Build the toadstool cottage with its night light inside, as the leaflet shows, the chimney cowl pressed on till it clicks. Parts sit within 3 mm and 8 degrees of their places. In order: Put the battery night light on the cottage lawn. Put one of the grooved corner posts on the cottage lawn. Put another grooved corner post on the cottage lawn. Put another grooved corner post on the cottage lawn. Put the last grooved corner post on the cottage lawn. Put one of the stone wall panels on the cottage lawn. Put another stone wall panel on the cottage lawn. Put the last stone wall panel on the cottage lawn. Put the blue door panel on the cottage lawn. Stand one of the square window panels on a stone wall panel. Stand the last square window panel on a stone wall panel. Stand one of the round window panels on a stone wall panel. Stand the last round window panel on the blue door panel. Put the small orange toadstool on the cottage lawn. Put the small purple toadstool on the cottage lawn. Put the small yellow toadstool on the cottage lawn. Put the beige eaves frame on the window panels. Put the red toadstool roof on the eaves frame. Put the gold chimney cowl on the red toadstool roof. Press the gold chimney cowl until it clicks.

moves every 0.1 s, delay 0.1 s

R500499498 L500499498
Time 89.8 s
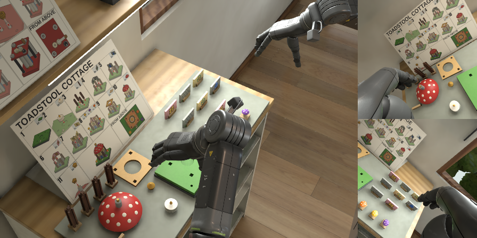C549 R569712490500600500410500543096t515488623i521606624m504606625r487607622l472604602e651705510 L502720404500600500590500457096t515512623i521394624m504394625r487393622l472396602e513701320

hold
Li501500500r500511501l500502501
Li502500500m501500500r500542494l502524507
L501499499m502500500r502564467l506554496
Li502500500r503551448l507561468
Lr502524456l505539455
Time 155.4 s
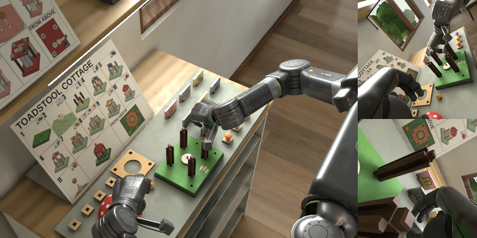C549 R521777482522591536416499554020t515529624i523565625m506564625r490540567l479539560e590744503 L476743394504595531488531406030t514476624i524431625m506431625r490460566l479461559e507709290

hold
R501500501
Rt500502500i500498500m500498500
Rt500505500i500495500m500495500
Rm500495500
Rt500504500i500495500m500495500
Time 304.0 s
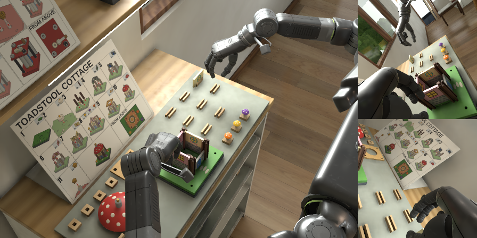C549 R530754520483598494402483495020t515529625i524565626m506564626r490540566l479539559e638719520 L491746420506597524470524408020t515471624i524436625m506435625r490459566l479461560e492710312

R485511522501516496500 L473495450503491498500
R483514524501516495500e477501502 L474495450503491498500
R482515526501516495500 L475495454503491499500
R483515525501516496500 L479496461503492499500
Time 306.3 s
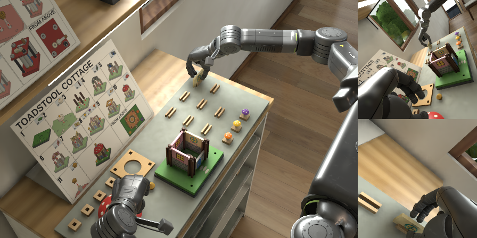C549 R516777541500600500415500553020t515529625i524565626m506564626r490540566l479539559e615725518 L476743394504595531488531406020t515471624i524436625m506435625r490459566l479461560e507710290

hold
Rt500503500i500497500m500497500
Rt500506500i500494500m500494500
Ri500494500
Rt500505500i500494500m500494500
Rt500505500i500494500m500494500
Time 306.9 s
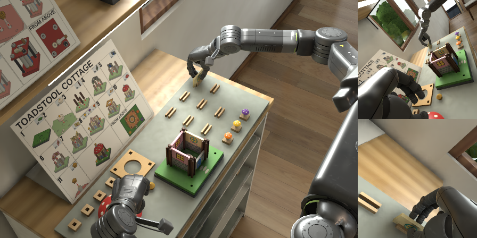C549 R516777541500600500415500553010t515534625i524559626m506559626r490540566l479539559e615725518 L476743394504595531488531406020t515471624i524436625m506435625r490459566l479461560e507710290

Rt500505500i500494500m500494500
Rt500505499i500494499m500494499
Ri499498499m500498498
Rt501509496i498497498m499497497r500500498l500500498
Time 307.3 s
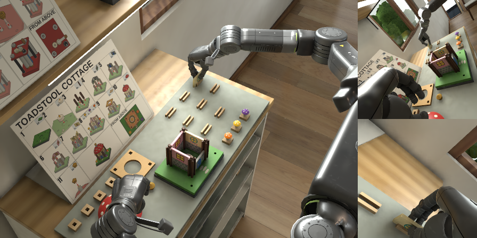C549 R516777541500600500415500553003t515536625i525554626m507554626r490540566l479539559e615725518 L476743394504595531488531406020t515471624i524436625m506435625r490459566l479461560e507710290

Rt501512496i498496498m499496497r500500497
R501498500l500500497
R501492500i499494498m500494498r500500497
R501484499r500500497l501500498
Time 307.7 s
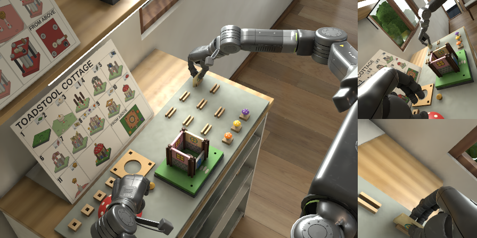C549 R516777541500600500415500553002t515538624i523555626m506555625r490540563l479540557e615725519 L476743394504595531488531406020t515471624i524436625m506435625r490459566l479461560e507710290

R501480495l501501498
R500480489r500500497l501501498
R500480475
R499479461r500501497l500500498e499493501
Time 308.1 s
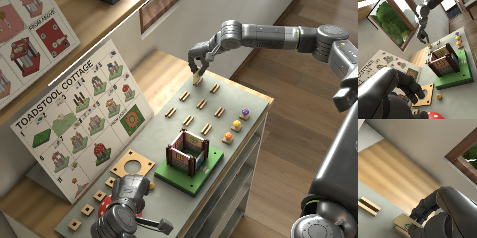C549 R516769538500600500416500554001t515538624i524554626m507554626r490540560l479540554e616723519 L476743394504595531488531406020t515471624i524436625m506435625r490459566l479461560e507710290

R499481451e497492501
R499481448l500500498
R499483447
R498483447r499501499l500501499
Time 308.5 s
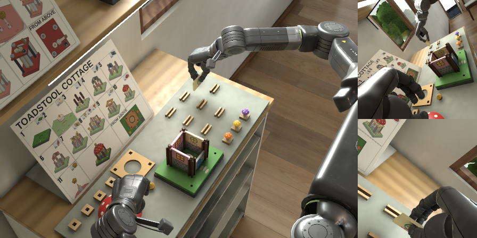C549 R516762518500600500416499554001t515538624i524554626m507554626r490541557l479540552e614721519 L476743394504595531488531406020t515471624i524436625m506435625r490459566l479461560e507709290

R498483447
R499483448
R499483448500500499500r500501499l500501499
R499483448e470493493
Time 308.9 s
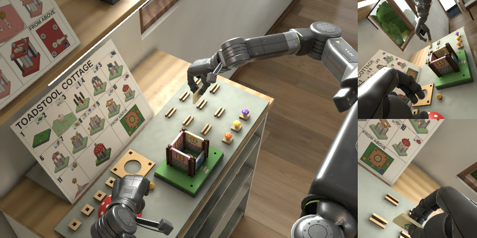C549 R515755496500600500416499554001t515538624i524554626m507554626r490542557l478541552e605720517 L476743394504595531488531406020t515471624i524436625m506435625r490459566l479461560e507709290

R499483448e468492491
R499483448e465492488
R499483447
R499483447
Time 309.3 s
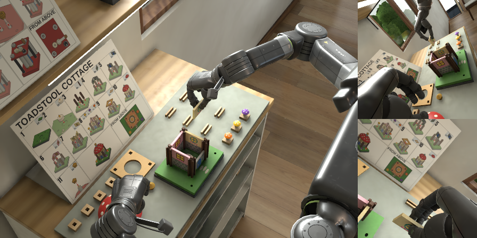C549 R514749478500600500416500554001t515538624i524554626m507554626r490542556l478542551e595718514 L476743394504595531488531406020t515471624i524436625m506435625r490459566l479461560e507709290

R499484448
R499486448e462479478
R500492453e468469480
R500498462e476467483
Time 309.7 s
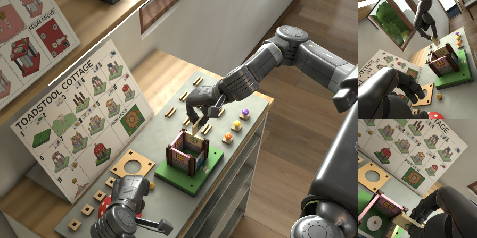C549 R513743453500600500416500554001t515538624i524554626m507554626r490542556l478542551e576709504 L476743393504595531488531406020t515471624i524436625m506435625r490459566l479461560e507710290

R501508476e485478487
R501512489e494493495
R502511497e498501498
hold
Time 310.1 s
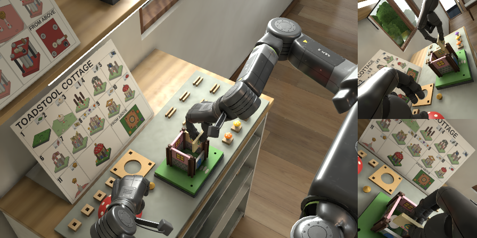C549 R513746444500600500416500554001t515538624i524554626m507554626r490542556l478542551e572705501 L476743393504595531488531406020t515471624i524436625m506435625r490459566l479461560e507709290

hold
hold
hold
R501501500501500501500
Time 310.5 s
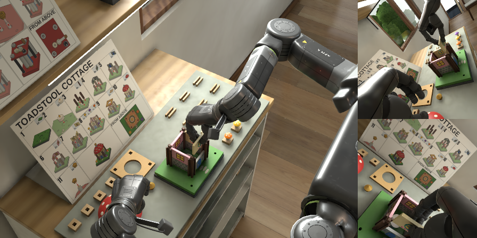C549 R513747444500600500416500554001t515538624i524554626m507554626r490542556l478542551e572705501 L476743393504595531488531406020t515471624i524436625m506435625r490459566l479461560e507709290

R501503500501499502500
R502505500502499503500
R502504501
R502503500
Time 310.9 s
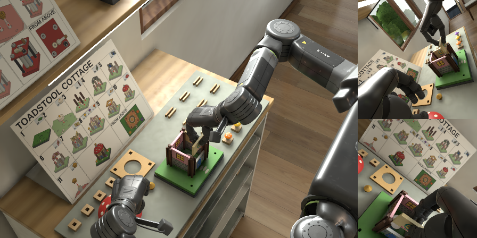C549 R513749444498600502415497553001t515538624i524554626m507554626r490542556l478542551e572705501 L476743393504595531488531406020t515471624i524436625m506435625r490459566l479461560e507709290

R501502500
R501503500
R501504501
R501505501
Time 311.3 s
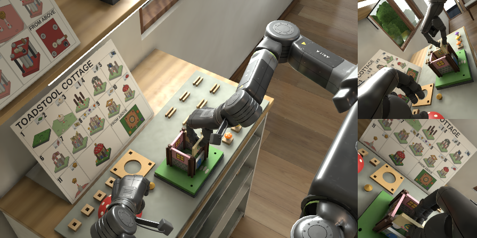C549 R513751444497600502415497553001t515538624i524554626m507554626r490542556l478542551e572707501 L476743393504595531488531406020t515471624i524436625m506435625r490459566l479461560e507709290

R501505501
R502505500
R502505500
R501505500i499496499m499494497r500501500
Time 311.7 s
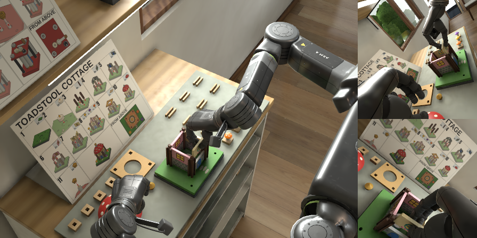C549 R513753444498600502415497553001t515538624i524554626m507554626r490542556l478542551e572708501 L476743393504595531488531406020t515471624i524436625m506435625r490459566l479461560e507709290

R501505501
R501505501
R502505501
R501505500
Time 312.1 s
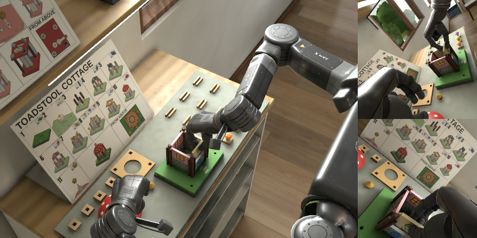C549 R513755444498600502415497553002t515538624i523555626m506554626r490543556l478542551e572710501 L476743393504595531488531406020t515471624i524436625m506435625r490459566l479461560e507709290

R501505500
R501505500
R502506500
R502506501
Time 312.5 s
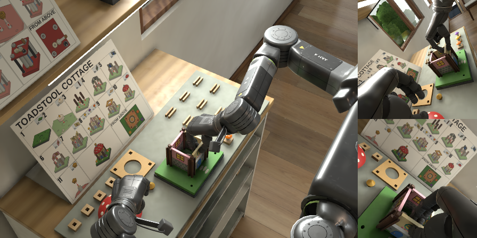C549 R513758444498600502415497553001t515538624i523555626m506554626r490543556l478542551e572711501 L476743393504595531488531406020t515471624i524436625m506435625r490459566l479461560e507709290

R501505501
R501504501
R501503500
hold
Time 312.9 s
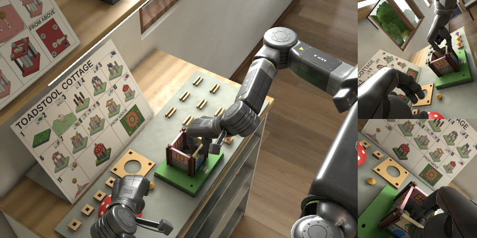C549 R513760444497600502415497553001t515538624i523555626m506554626r490543556l478542551e572713501 L476743393504595531488531406020t515471624i524436625m506435625r490459566l479461560e507709290

R501500500
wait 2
Rt500505499i500497499m500497499
Rt500499500i500500501m500499500
Ri500501500m500501500
Rt500499500i499502500m500502500
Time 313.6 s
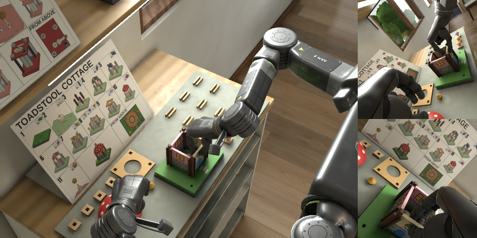C549 R513760444497600502415497553003t515536625i524555627m506555626r490543556l478542551e572713501 L476743393504595531488531406020t515471624i524436625m506435625r490459566l479461560e507709290

Rt500498499i500505500m500503499
Rt500497500i500503500m500503500
Rt500492500i500508499m500509500r500498503l500498503
Rt500488500i500512499m500513500r500497504l500499503
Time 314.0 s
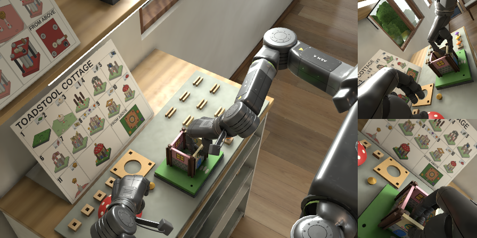C549 R513761444497600502415497553009t515534624i523559626m506558626r490543556l478542551e572713501 L476743393504595531488531406020t515471624i524436625m506435625r490459566l479461560e507709290

Rr500498506l501498506
Rl500499504
Rt500498500l500500503
Rr500500502l500500502
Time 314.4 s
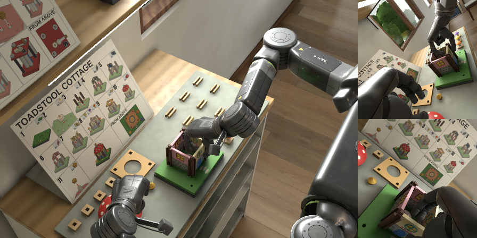C549 R513761444497600502415497553032t515523624i524571626m506570625r490541562l478540557e572713501 L476743393504595531488531406020t515471624i524436625m506435625r490459566l479461560e507709290

Rr500500502
Rr500500502
R501498501r500500502l501500501
Rr500500502
R502492500
R502483500l500499501e498488499
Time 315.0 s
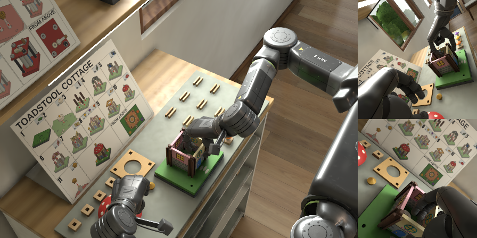C549 R513760444498600502415497553033t515523624i524571626m506570625r490540566l479540559e572712501 L476743393504595531488531406020t515471624i524436625m506435625r490459566l479461560e507709290

R505474505499501500500e504483505
R512471513498502500500
R523480525497503501500
R532497534497503501500
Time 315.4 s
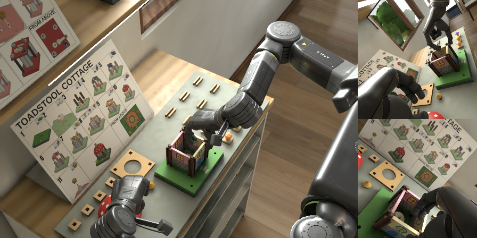C549 R515752446497600501416497554033t515523624i524571626m506570625r490540566l479539560e575707503 L476743393504595531488531406020t515471624i524436625m506435625r490459566l479461560e507709290

R537512540498503500500
R537521541498502500500e555511526
R534527537498502500500e555513521
R531532532498503500500e552514516
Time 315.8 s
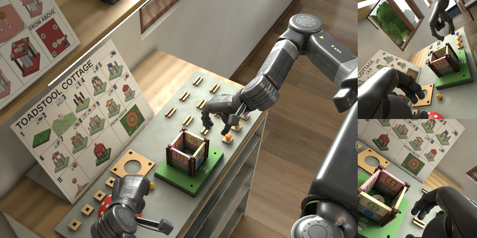C549 R530756464496600498418498558033t515523624i524571626m506570625r490540566l479539560e600712517 L476743394504595531488531406020t515471624i524436625m506435625r490459566l479461560e507709290

R524536525498503500500
R515538517498502501500
R507534508
R503528503500501500500
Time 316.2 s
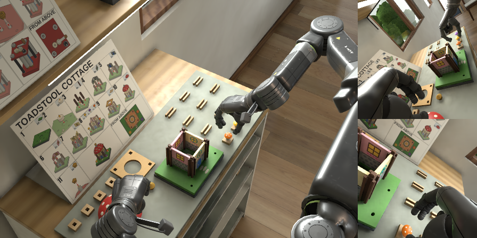C549 R538771472496600495420500560033t515523624i524571626m506570625r490540566l479539560e613719519 L476743393504595531488531406020t515471624i524436625m506435625r490459566l479461560e507710290

R501518501500501500500
hold
R501501500
hold
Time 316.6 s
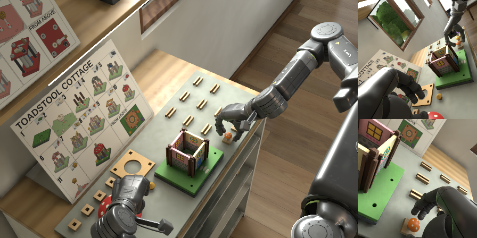C549 R538777473496600495421500561033t515523624i524571626m506570625r490540566l479539560e614722519 L476743393504595531488531406020t515471624i524436625m506435625r490459566l479461560e507710290

hold
Rt500505500i500494500m500495500
hold
Rt500505500i500494500m500495500
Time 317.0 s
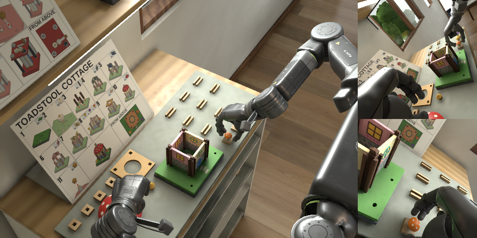C549 R539777473496600495421500561025t515526624i524567626m506567625r490540566l479539560e614722519 L476743394504595531488531406020t515471624i524436625m506435625r490459566l479461560e507710290

Rt500504500i500495500m500495500
Rt500504500
Rt501503499i500498499m500499499
Rt501505499i500498499m500498499r500500497l500500498
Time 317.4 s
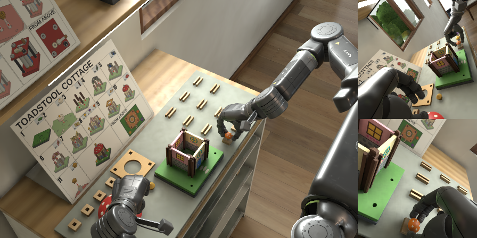C549 R539777473496600495421500561020t515528625i524563626m506563626r490540566l479539560e614722519 L476743394504595531488531406020t515471624i524436625m506435625r490459566l479461560e507710290

Rl501500497
R500495501t500506499i499496499m500496499r500500497
R500488501r500500497l501501497
R496482499m500497499r500500497
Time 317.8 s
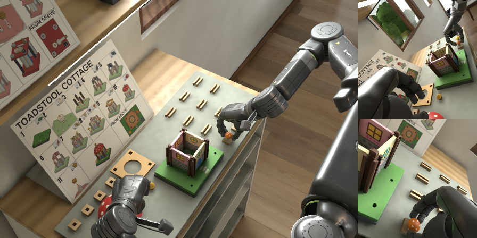C549 R539776473496600495421500561019t515529625i523562625m506563625r490540562l479539556e614721519 L476743394504595531488531406020t515471624i524436625m506435625r490459566l479461560e507710290

R487481497e484489499
R474483493t500507498r500501498l500501498
R460486490
R453490487
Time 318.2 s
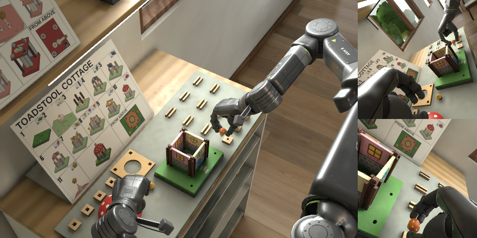C549 R529769470496600495421500561018t515529624i523562625m506563625r490541560l479541554e603718517 L476743394504595531488531406020t515471624i524436625m506435625r490459566l479461560e507710290

R453494487
R465500490
R480505495
R493507499
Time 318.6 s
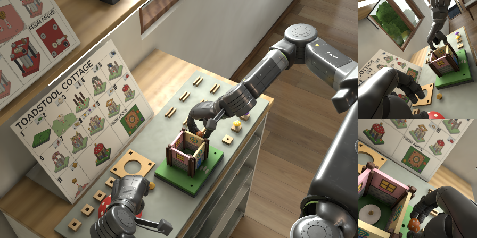C549 R513769466496600495421500561018t515529624i523562625m506563625r490541559l479541554e590719512 L476743393504595531488531406020t515471624i524436625m506435625r490459566l479461560e507710290

R500504500
R502501500e499496500
Re499496500
hold
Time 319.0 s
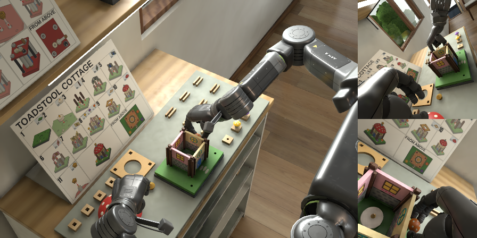C549 R513770466496600495421500561018t515529624i523562625m506563625r490541559l479541554e589718511 L476743394504595531488531406020t515471624i524436625m506435625r490459566l479461560e507710290

hold
R500499501499500497500
R499501502498500492500
R498501501497500491500
